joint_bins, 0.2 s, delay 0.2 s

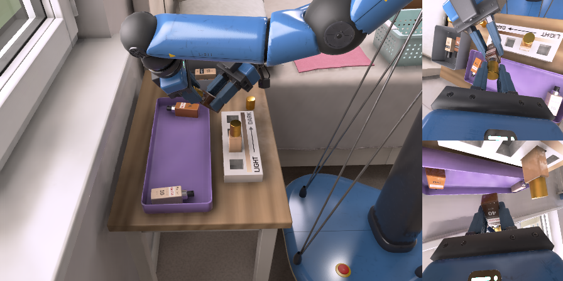R joints -22 -11 92 26 -26 -30, 489 -8 116, 70 48 -53, -57 82 0, 29. L joints -11 31 59 30 -104 17, 529 21 163, -34 -42 -84, -12 90 -41, 25. Torso joints 740. Base. Camera 486 694 626, 1 -74 -67, -100 1 -2

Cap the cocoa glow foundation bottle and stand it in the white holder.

128 128 128 128 128 128 2 127 126 128 128 130 128 0 128 128 128 128
